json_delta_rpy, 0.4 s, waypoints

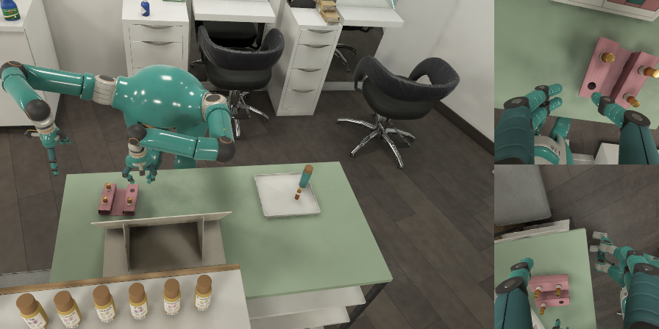R 422 -293 149, -8 6 -99, -98 -17 7, 126, tips 0 -75 145, 12 74 147, -12 74 147. L 436 6 103, -1 -1 -100, 38 -92 0, 43, tips 0 30 146, 12 -29 146, -12 -29 147. Base. Camera 1370 344 1265, -69 4 -73, -9 99 13

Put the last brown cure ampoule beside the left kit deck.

{"right": {"position": {"x": 0.0, "y": 0.1, "z": 0.1}, "rotation": {"roll": -0.1, "pitch": 0.0, "yaw": 0.0}, "index": {"index_x": 0.0, "index_y": -0.7, "index_z": 0.0}, "middle": {"middle_x": 0.0, "middle_y": -0.1, "middle_z": 0.1}}, "left": {"position": {"x": -23.4, "y": 141.5, "z": 8.3}, "rotation": {"roll": 0.1, "pitch": 0.2, "yaw": 0.3}, "grip": 0.35, "thumb": {"thumb_x": 0.0, "thumb_y": 1.0, "thumb_z": 0.0}, "index": {"index_x": 0.0, "index_y": -0.1, "index_z": -0.1}, "middle": {"middle_x": 0.0, "middle_y": -0.1, "middle_z": -0.1}}, "base": {"forward": -0.1, "left": 0.1, "turn_left": 0.0}}
